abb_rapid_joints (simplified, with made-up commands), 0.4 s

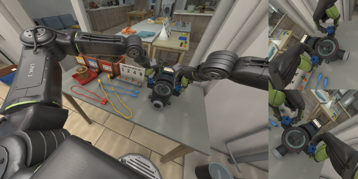R joints 111 32 -101 109 73 -66 66, 496 -47 151, 1 0 -100, 95 31 1, 28, tips 14 24 124, 24 66 125, 7 68 125, -10 41 57, -21 41 52. L joints 116 44 -108 109 88 -53 34, 495 107 153, 0 0 -100, -82 57 0, 27, tips 17 -26 124, 23 -67 125, 6 -68 125, -10 -41 57, -21 -41 52. Torso joints 313. Base. Head 24 46. Camera 96 33 482, 63 28 -72, 41 -91 0
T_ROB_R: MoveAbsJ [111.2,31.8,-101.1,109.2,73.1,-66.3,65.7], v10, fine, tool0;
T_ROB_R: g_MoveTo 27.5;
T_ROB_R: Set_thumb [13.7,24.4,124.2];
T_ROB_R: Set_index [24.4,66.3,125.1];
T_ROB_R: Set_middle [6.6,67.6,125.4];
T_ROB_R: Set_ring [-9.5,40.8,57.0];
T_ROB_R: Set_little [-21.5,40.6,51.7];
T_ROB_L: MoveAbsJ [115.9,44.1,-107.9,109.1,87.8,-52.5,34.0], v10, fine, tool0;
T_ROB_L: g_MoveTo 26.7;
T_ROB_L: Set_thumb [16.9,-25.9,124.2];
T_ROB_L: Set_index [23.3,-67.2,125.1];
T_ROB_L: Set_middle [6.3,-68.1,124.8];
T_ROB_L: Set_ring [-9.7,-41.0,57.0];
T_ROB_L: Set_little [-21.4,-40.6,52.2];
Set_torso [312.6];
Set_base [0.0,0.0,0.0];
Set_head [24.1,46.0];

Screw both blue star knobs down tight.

T_ROB_R: MoveAbsJ [114.2,18.7,-103.8,103.0,74.7,-88.6,105.2], v150, fine, tool0;
T_ROB_R: g_MoveTo 12.4;
T_ROB_R: Set_thumb [18.5,53.3,114.2];
T_ROB_R: Set_index [22.4,53.3,121.1];
T_ROB_R: Set_middle [5.6,52.6,119.4];
T_ROB_R: Set_ring [-9.9,42.7,55.7];
T_ROB_R: Set_little [-21.4,41.3,51.0];
T_ROB_L: MoveAbsJ [98.4,43.7,-87.3,93.3,112.3,-64.0,-26.5], v300, fine, tool0;
T_ROB_L: g_MoveTo 12.2;
T_ROB_L: Set_thumb [15.9,-53.0,115.2];
T_ROB_L: Set_index [22.3,-53.2,121.1];
T_ROB_L: Set_middle [5.6,-56.1,120.8];
T_ROB_L: Set_ring [-10.6,-42.6,55.6];
T_ROB_L: Set_little [-21.5,-41.9,51.0];
Set_torso [311.7];
